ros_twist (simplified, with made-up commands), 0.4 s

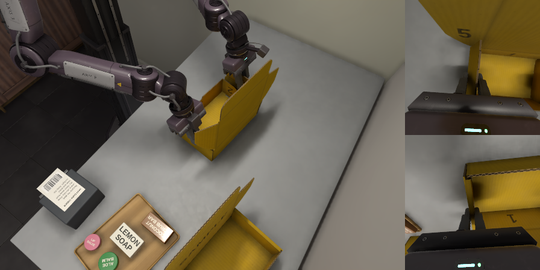R 473 -120 63, 36 0 -93, 1 100 1, 9. L 469 124 107, 31 0 -95, 0 -100 0, 21. Base. Camera 760 -434 834, -32 38 -87, 76 65 1

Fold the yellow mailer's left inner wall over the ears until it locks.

right_twist: {linear: {x: 0.000, y: 0.000, z: 0.000}, angular: {x: 0.00, y: 0.00, z: 0.00}}
right_gripper: {position: 0.006}
left_twist: {linear: {x: 0.000, y: 0.000, z: 0.000}, angular: {x: 0.01, y: 0.00, z: 0.00}}
left_gripper: {position: 0.062}
cmd_vel: {linear: {x: 0.000, y: 0.000}, angular: {z: 0.000}}
